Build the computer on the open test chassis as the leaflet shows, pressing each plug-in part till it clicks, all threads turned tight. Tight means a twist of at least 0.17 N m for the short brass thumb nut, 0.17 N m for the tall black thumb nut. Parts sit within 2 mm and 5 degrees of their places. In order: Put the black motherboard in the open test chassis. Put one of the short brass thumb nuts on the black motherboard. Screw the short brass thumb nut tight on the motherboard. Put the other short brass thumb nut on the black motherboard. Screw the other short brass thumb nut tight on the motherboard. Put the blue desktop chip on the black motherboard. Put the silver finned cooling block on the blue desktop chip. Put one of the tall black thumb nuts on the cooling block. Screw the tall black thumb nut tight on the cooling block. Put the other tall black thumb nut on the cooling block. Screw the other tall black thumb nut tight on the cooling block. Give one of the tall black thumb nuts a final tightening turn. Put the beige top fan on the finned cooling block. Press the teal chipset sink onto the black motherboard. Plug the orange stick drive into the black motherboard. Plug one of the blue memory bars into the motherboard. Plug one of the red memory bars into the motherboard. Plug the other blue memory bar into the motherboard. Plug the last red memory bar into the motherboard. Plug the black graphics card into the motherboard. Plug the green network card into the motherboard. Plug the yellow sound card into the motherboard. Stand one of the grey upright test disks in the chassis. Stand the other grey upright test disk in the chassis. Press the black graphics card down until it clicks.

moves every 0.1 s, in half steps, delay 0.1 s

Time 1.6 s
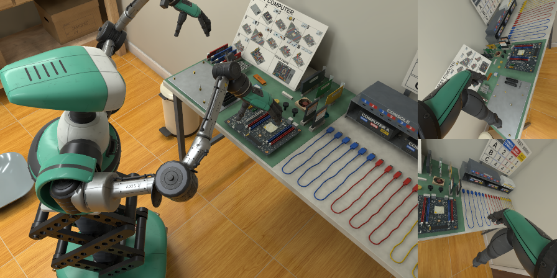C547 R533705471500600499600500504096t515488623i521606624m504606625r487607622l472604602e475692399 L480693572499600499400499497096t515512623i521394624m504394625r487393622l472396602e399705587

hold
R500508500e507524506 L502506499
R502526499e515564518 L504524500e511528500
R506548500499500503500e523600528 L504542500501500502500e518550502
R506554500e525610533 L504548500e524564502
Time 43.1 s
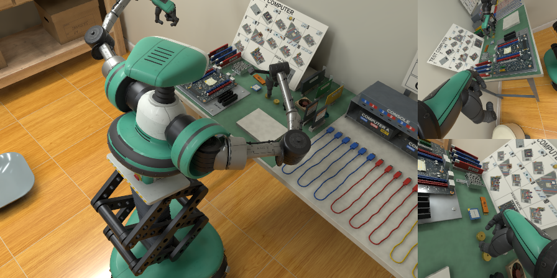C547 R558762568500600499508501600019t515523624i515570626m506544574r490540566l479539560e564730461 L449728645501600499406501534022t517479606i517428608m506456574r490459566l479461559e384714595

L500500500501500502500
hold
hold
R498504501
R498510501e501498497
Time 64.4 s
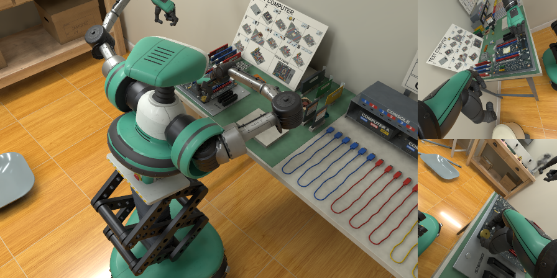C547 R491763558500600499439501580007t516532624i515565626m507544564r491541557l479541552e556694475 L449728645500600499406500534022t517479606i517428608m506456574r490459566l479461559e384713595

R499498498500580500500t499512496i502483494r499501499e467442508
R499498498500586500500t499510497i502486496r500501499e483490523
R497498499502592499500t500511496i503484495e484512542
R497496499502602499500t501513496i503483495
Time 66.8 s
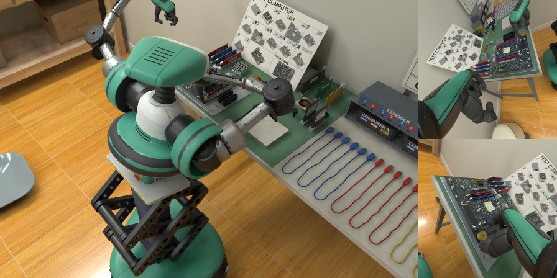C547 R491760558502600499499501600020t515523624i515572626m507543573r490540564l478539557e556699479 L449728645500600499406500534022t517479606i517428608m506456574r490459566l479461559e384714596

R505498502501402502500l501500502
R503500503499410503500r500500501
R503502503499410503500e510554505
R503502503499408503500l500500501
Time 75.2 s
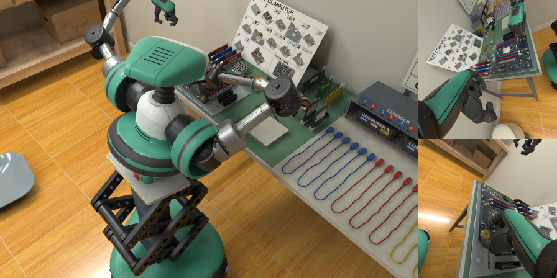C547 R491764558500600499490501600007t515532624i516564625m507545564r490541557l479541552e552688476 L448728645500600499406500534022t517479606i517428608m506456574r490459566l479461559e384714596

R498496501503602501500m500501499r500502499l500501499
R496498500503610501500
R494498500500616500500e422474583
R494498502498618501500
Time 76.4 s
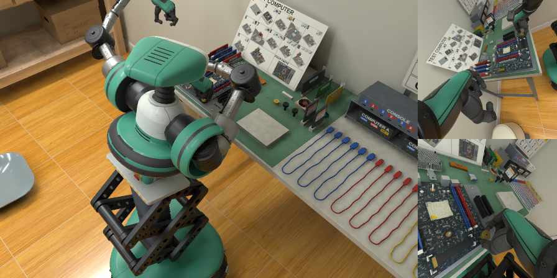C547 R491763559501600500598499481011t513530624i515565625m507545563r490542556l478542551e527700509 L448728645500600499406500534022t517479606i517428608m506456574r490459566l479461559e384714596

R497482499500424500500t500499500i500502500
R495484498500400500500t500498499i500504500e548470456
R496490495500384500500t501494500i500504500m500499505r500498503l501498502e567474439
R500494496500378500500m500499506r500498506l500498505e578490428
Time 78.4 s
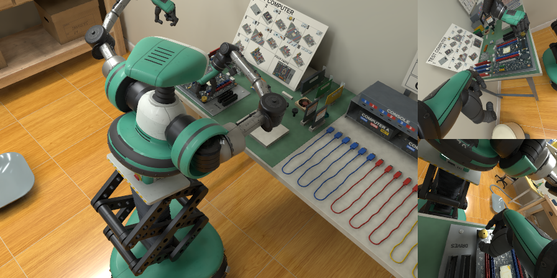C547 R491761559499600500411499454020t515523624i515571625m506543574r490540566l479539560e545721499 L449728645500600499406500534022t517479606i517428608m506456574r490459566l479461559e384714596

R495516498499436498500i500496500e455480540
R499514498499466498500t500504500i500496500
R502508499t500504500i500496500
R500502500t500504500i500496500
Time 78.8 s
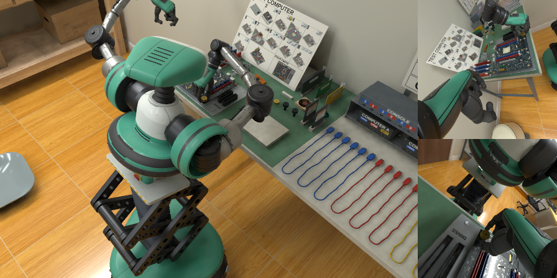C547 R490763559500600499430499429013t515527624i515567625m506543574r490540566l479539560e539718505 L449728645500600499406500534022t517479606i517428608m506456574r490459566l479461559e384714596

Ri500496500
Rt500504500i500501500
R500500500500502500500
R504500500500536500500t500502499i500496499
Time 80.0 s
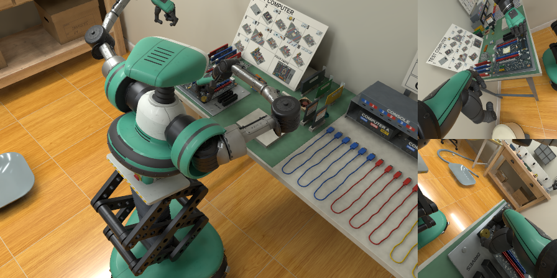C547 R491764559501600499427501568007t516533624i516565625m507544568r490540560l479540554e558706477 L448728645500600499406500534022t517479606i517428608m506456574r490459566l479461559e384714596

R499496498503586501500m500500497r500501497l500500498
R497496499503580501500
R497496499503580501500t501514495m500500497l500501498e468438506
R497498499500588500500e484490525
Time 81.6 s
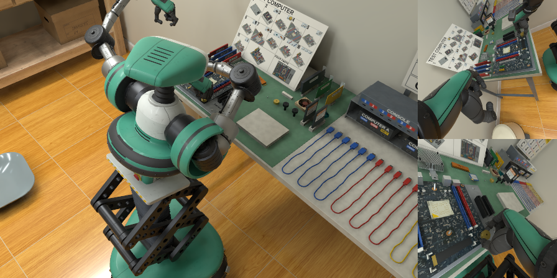C547 R491763559501600501597499477009t513530624i515564625m507545563r490543556l478542551e527700510 L448728645500600499406500534022t517479606i517428608m506456574r490459566l479461559e384714595

R499482498498450501500t500499500i501502500
R497480499498418501500t500498500i500502500
R495486498500394500500t500496500i500504500m500500501l500500501e552468451
R496492495500382500500t501495500i499504500m500499505r500499502l500499501e568474436
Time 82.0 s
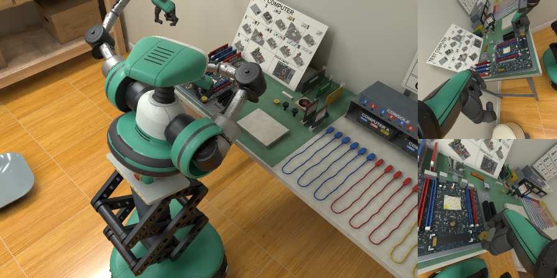C547 R490760559500600500592500539015t512527624i516568625m507545563r490542556l478542551e534695503 L448728645500600499406500534022t517479606i517428608m506456574r490459566l479461559e384714596

R500496496500378500500t502496500m500500506r500499506l501498505e579492425
R503496497500378500500t502497500m500500506r500499505l501498506
R505500496502378499500i500501500m500500506e583524409
R505500496500380500500m500500502r500500502l500500503
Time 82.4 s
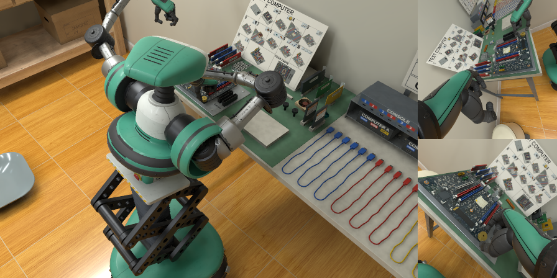C547 R490760558501600499540500592019t514523624i515570625m507544570r490541561l479540556e550696487 L448728645500600499406500534022t517479606i517428608m506456574r490459566l479461559e384714595

R506500498500382500500m499500502r500500502l500500502e556532421
R504498500501390502500m499500502
R503498501501402502500r500500502l500500501e528536462
R503500501499408503500m500500502r500500502l500500501
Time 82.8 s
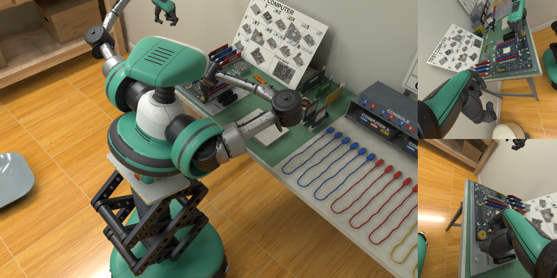C547 R491760558502600499464501593020t514523624i515571625m506544573r490541563l478540558e559702475 L449728645500600499406500534022t517479606i517428608m506456574r490459566l479461559e384714595

R503500503499408503500r500500502e508548505
R504502505499408503500
R501500504499402503500l501499501
R501502502498390501500e475558563
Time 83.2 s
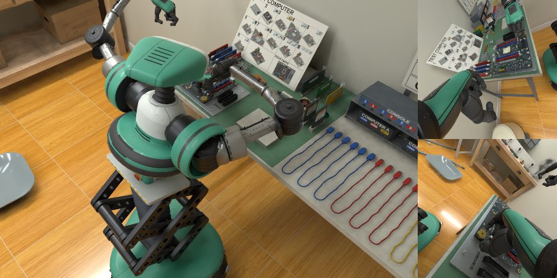C547 R491760559501600500410501543020t514523624i515571625m506544574r490541565l479539560e559714479 L449728645500600499406500534022t517479606i517428608m506456574r490459566l479461559e384714596

R499500503498382501500
R497500503498378501500e441526593
R496504501498380501500
R493510498498388501500e427496583
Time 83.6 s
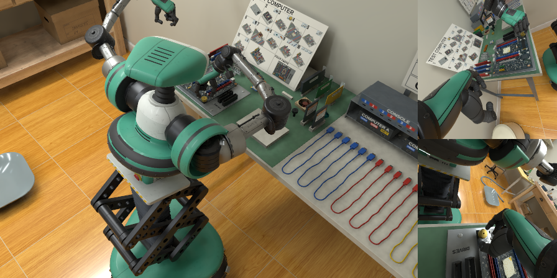C547 R491760559500600500405500470020t514523624i515571625m506544574r490541565l479539560e549720496 L449728645500600499406500534022t517479606i517428608m506456574r490459566l479461559e384714596

R490514497497408499500t501504500i500495500e436478563
R495516498499440498500e455480540
R499514498499468498500i499495500
R502506499t500503501i500495500
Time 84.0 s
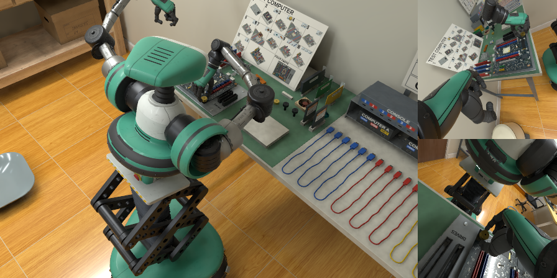C547 R490763559500600500429500430014t515527624i515567626m506544574r490541565l479539560e539718504 L448728645500600499406500534022t517479606i517428608m506456574r490459566l479461559e384714595

Ri500494500
R500500500499500498500t500504500i500499499
Rt500506499i500499499
Rt500506500
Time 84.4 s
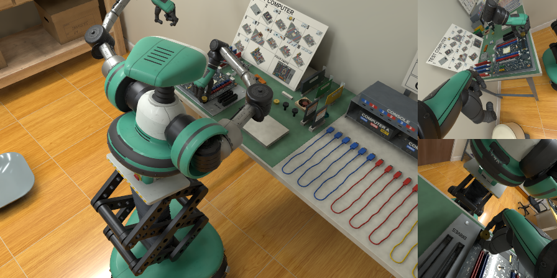C547 R490763559501600499430500429010t515530625i515566625m506544574r490541565l479539560e539718505 L448728645500600499406500534022t517479606i517428608m506456574r490459566l479461559e384714595

R503500501500522500500t500503499i501495499
R505500502500564500500t501508497i502488497m500499498r500500499l500501498e547502459
R507500502502600499500t501514495i502482495m500500497r500500497l500500497
R506498500502616499500t502514495i503480494m500500497l501500497e576490413
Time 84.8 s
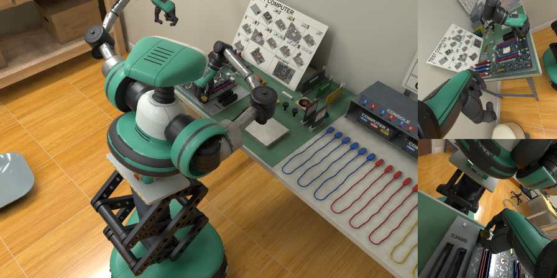C547 R491764559501600499408501460007t515533624i515566625m506544573r490541564l479539558e546718498 L448728645500600499406500534022t517479606i517428608m506456574r490459566l479461559e384714596

R506498500503620501500m500500497r500500497l501500497
R506498498503620501500i503481494m500500497r500500497e557462408
R504498499503614501500t501512496m500500497l500500498
R502496499503604503500m500500497r500500497l500500498e519426437
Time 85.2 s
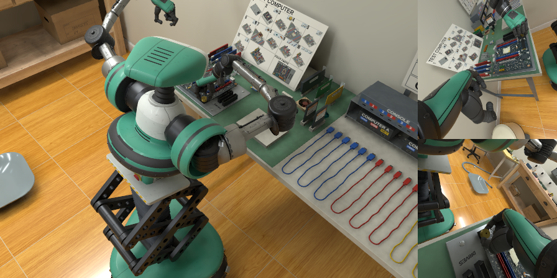C547 R491764559502600499409502541007t516533623i516566626m506544569r490541561l479539555e558711481 L448728645500600499406500534022t517479606i517428608m506456574r490459566l479461559e384714596

R500496500503596503500m500500497l500500498e498400454
R499496498503588501500
R499496498501580502500t501514496i502482494m500500497r499501498l500501498
R499496498501578502500
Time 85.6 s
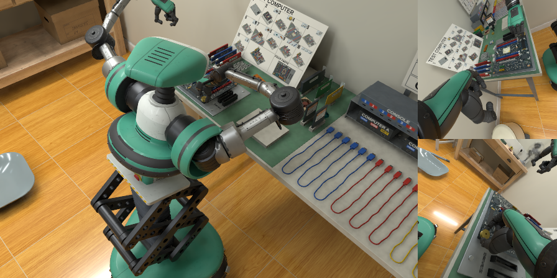C547 R491764558500600499450501587007t515532624i516564625m506544566r490541558l479540553e555692475 L448728645500600499406500534022t517479606i517428608m506456574r490459566l479461559e384714596

R499498498500582500500e473460514
R499498498500588500500t502515495m500501498r500501499l500501499e489508532
R497498499502596499500
R496498500502606499500
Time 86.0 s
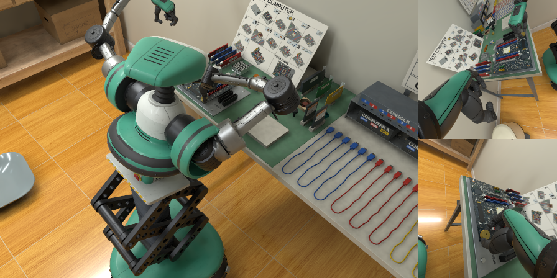C547 R491764558500600499509501600008t514532624i516564625m506545563r490542557l478541552e550689480 L449728645500600499406500534022t517479606i517428608m506456574r490459566l479461559e384714596

R494496500500614500500t504515495r500501499l500501499
R494498502501618502500e420482582
R496498501500620500500e427514585
R496498501498620501500e451564585
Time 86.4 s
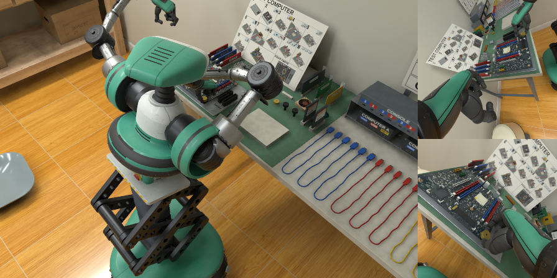C547 R491764559500600501579499561008t512531624i516563625m506545563r490543556l478542551e537687496 L449728645500600499406500534022t517479606i517428608m506456574r490459566l479461559e384714596

R498500501498620501500t508516495e454578577
R500500500498618501500
R501498497498604501500t508511498i501490497
R501498497498562501500t503503500i500498500
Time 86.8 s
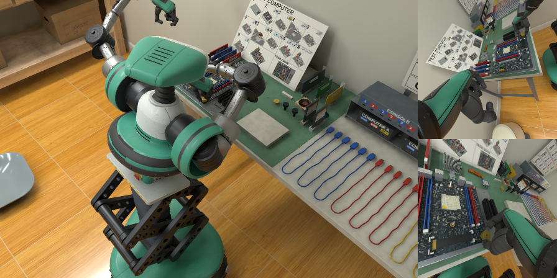C547 R491763559501600501599499485008t508531623i517563625m506545563r490543556l478542551e528699509 L449728645500600499406500534022t517479606i517428608m506456574r490459566l479461559e384714595

R499498498500496500500t502500500i499501500
Rt503499500i499502500
Rt503498500i500502500
Rt502498500i500502500
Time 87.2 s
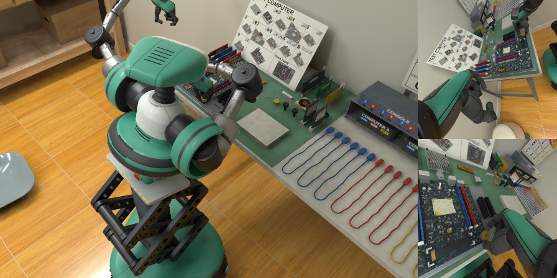C547 R491763559501600501599499487012t509529624i516566626m506545563r490543556l478542551e528699509 L449728645500600499406500534022t517479606i517428608m506456574r490459566l479461559e384714595

Rt503494500i500505500m500499503r500499502l500499501
Rt504494500m500499507r500497503l501497503
Ri499503500m500498507r500498506l500499504
R501500497498498501500t503498501m500499507r500499504l500499503
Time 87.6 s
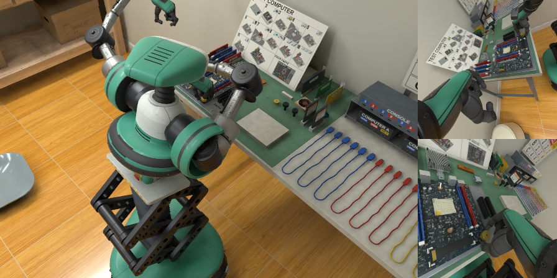C547 R491763559501600501599499487019t513523624i516570626m506543569r490540559l478540553e528699509 L448728645500600499406500534022t517479606i517428608m506456574r490459566l479461559e384714595

R501496497498490501500m500500505r500500503l501499506
R502488499498468501500m500500502r500500502
R500480500500442500500m500501502r500500502
R497480499502412499500r500500502e546472457
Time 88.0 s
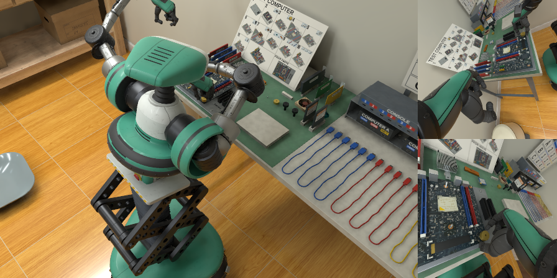C547 R491761559500600499600500509020t515522625i516571626m506543573r490540563l479539559e531697506 L448728645500600499406500534022t517479606i517428608m506456574r490459566l479461559e384714595

R496486495502394499500r500500502e556474445
R499492496500384500500r500500502e572486430
R501496497500382500500r500500502e581504420
R504498499502382499500
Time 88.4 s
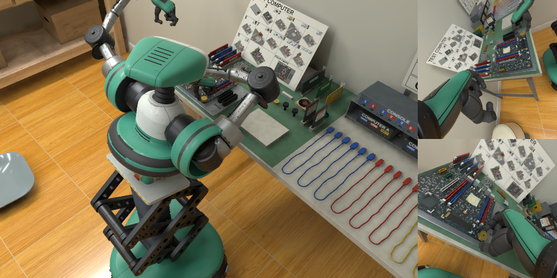C547 R490760559500600499563501577020t515522625i516571626m506544574r490540565l479539559e545694493 L448728645500600499406500534022t517479606i517428608m506456574r490459566l479461559e384714595

R505500496502384499500e576532412
R506500498500386500500
R504500499500388500500e547530431
R505500502501396502500
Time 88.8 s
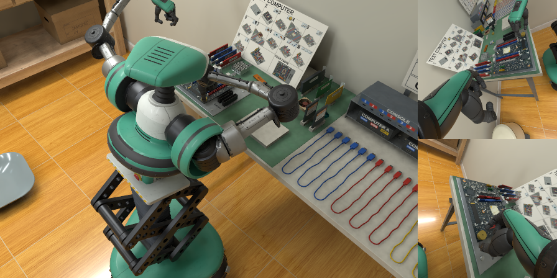C547 R491760558502600499478501597020t515522625i516571626m506544574r490540566l479539559e557701477 L449728645500600499406500534022t517479606i517428608m506456574r490459566l479461559e384714595

R505498502501402502500
R505498502499406503500e510544498
R503500503499406503500
R501500504499404503500e494556534
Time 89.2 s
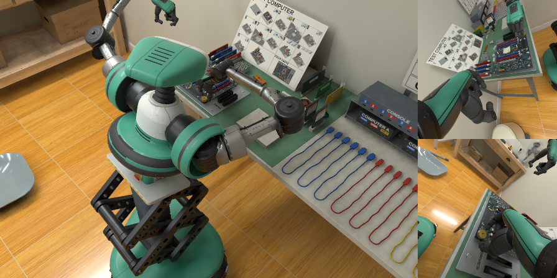C547 R492759558502600500427501569020t515522625i516571626m506544574r490540566l479539559e560709476 L449728645500600499406500534022t517479606i517428608m506456574r490459566l479461559e384714595

R501504502498396501500
R501500504500388500500
R499500503500382500500e450532583
R496502501498382501500
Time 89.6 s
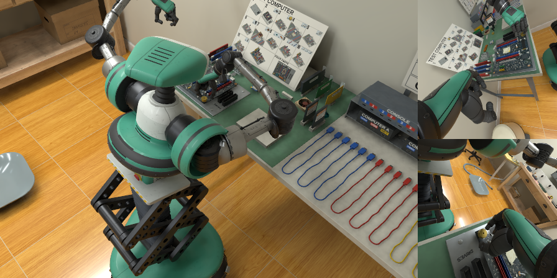C547 R492760559501600500400501498020t515522625i516571626m506544574r490540566l479539559e554720489 L449728645500600499406500534022t517479606i517428608m506456574r490459566l479461559e384714596

R494506500497388499500e429504584
R493514498497398499500t500504500i499496500e431490571
R495516498499426498500t500507500i499494500e449476547
R497516499499458498500i500494500e469474527
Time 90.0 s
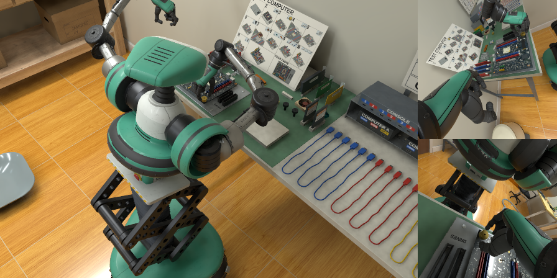C547 R490762559499600500424500435015t515526625i515568626m506544574r490540566l479539559e541718503 L448728645500600499406500534022t517479606i517428608m506456574r490459566l479461559e384714595

R499510498499482498500t500506500i500493500e485484512
Rt500505500i500498500
R502500499t500502499i500496499
Rt501508497i502490497m500500499r500500499l500501499
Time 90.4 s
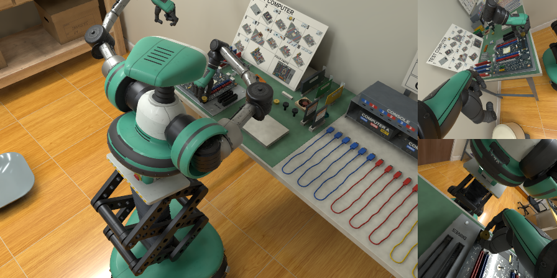C547 R490763559500600500430500429011t515529625i515566626m506544574r490540566l479539559e539716505 L448728645500600499406500534022t517479606i517428608m506456574r490459566l479461559e384714595

Rt502514495i503483495m500500497r500500497l500500498
Rt502517494i503480493l501500497
R503500501500524500500m500500497r500500497l501500497
R505498502502570499500t501514496i502484495m500500497r500500497e550500456
R509498501502604499500t501515495i503482494m500500497r500500497l500500498
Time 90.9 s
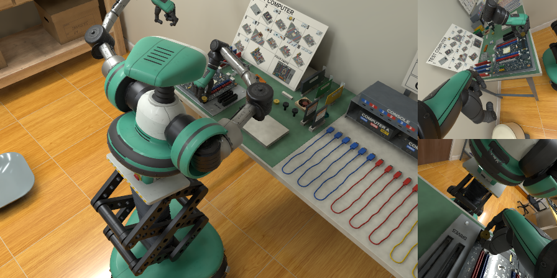C547 R490763559500600499422500438008t515531624i515564626m507544571r490540563l479539556e543717501 L448728645500600499406500534022t517479606i517428608m506456574r490459566l479461559e384714595

R509498501500618500500t502515496m500500497r500500497l500500498e573484415
R507498502501620502500t505514496i503481494m500500497r500500497l500500498e564470410
R505496502503620501500t507512497m500500497l500501498
R501500502500482500500t510512497m500500497r500501498l500501498e490506514 L501500502
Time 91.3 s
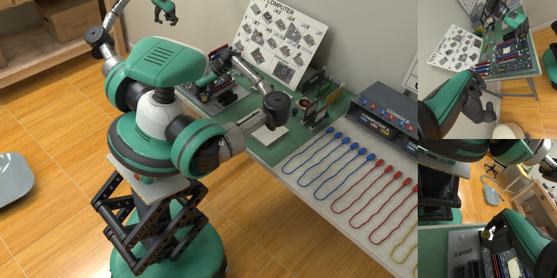C547 R491764558501600499401501513006t509534623i516565626m507544567r491540559l479539554e556712484 L448728645500600499406500534022t517479606i517428608m506456574r490459566l479461559e384714595

hold
Rt509510497m500501497r499501498l500501499
Rt505513496r499501499l500501499
hold
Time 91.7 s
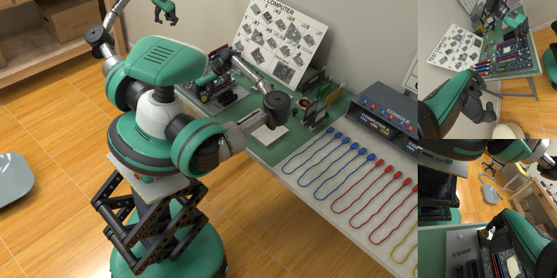C547 R491763560501600499400501495007t516533624i515565626m507545563r490541557l479541552e552714490 L448729646500600499406500534022t517479606i517428608m506456574r490459566l479461559e384714596

Rt503516495i504477492r500502499l500501499
R503500490500508500500t505524490i506469486
R501498487501520502500t505526489i506468485
R501498487501536502500t506527489i507467485
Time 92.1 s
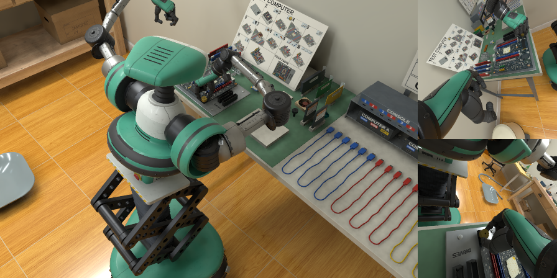C547 R491763559501600500400501502006t513534623i515564626m507545562r490543556l478542551e554714488 L448728646500600499406500534022t517479606i517428608m506456574r490459566l479461559e384714596

R502498489498550501500e523480459
R502498489498558501500e521470458
R501498491500558500500t511526489e516460458
R502496493500558500500t514526489i506468486
